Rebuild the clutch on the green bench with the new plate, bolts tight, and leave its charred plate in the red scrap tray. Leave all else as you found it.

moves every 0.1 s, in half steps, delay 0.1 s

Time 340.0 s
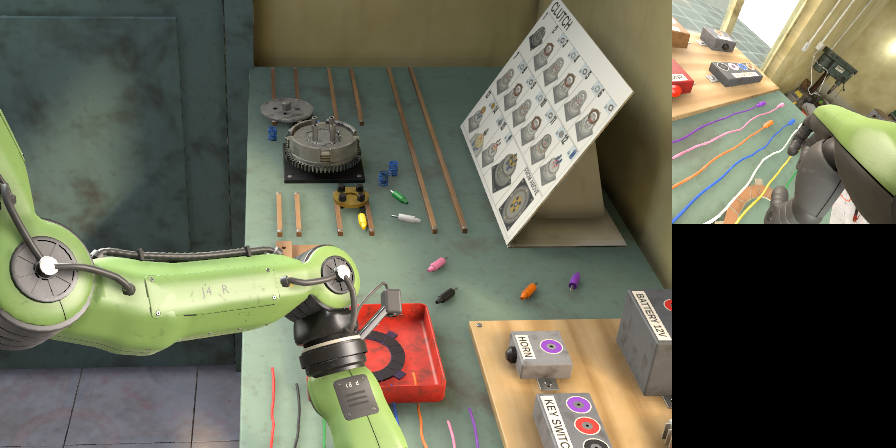C531 R514675414505599486536485408025t516519607i516575608m506544574r490540566e440608410

B500500471
R501498502 B500500486
R502498503500498500500
hold
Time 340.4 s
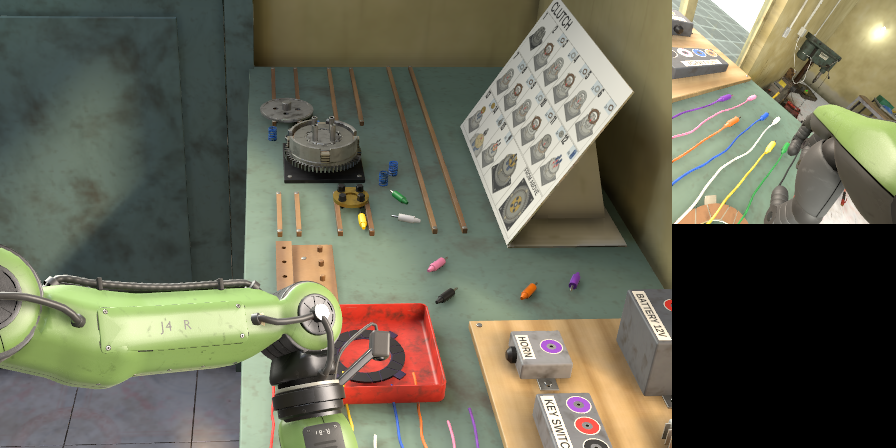C531 R507675400504599485528485405025t516519607i516575608m506544574r490540566e433608403

hold
hold
hold
R508502504501488502500
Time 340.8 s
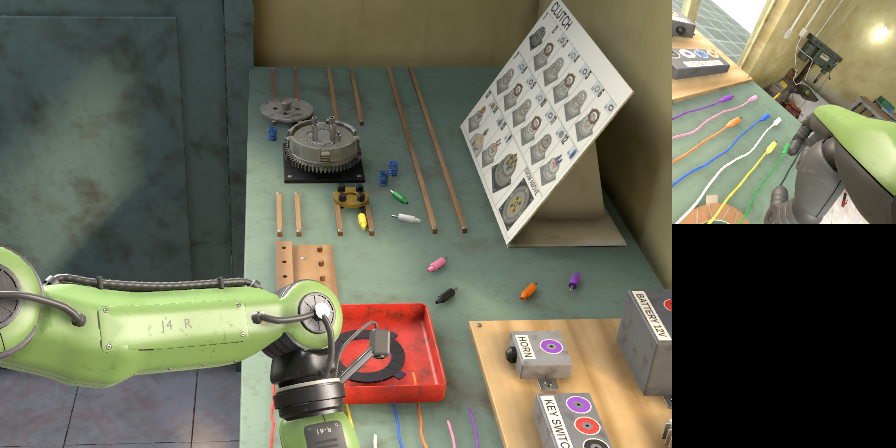C531 R508675401504599485528485405025t516519607i516575608m506544574r490540566e433608403

R517504510502476503500
R529506517502460503500
R536510521504450502500
R540524523505442504500
